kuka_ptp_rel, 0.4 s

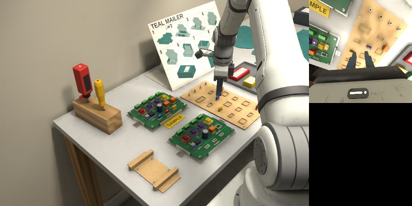R joints 44 51 90 0 39 103, 486 -417 68, -1 1 -100, 53 -85 -1, 25. Torso joints 571. Base. Camera -37 409 715, 59 -55 -59, -70 -71 -4

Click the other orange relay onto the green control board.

PTP_REL {A1 1.84, A2 10.10, A3 -20.40, A4 -0.06, A5 10.16, A6 22.87}
